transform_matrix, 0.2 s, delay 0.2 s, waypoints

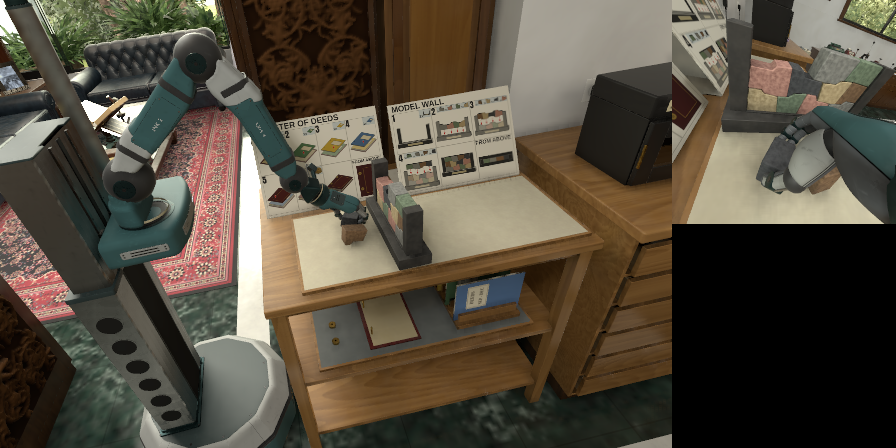R 597 10 48, 21 36 -91, 86 -52 0, 46, tips 15 13 124, 24 74 125, 6 74 125. Base. Camera 411 -934 733, 12 80 -59, 97 -22 -11
matrix: 0.472 0.855 0.214 0.597 0.778 -0.519 0.355 0.010 0.415 -0.001 -0.910 0.048; gripper: 0.046; thumb: 0.015 0.013 0.124; index: 0.024 0.074 0.125; middle: 0.006 0.074 0.125
base: 0.000 0.000 0.000

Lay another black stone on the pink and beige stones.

matrix: 0.465 0.858 0.218 0.589 0.781 -0.513 0.356 0.022 0.417 0.005 -0.909 0.066; gripper: 0.032; thumb: 0.016 0.028 0.123; index: 0.023 0.067 0.124; middle: 0.006 0.065 0.123
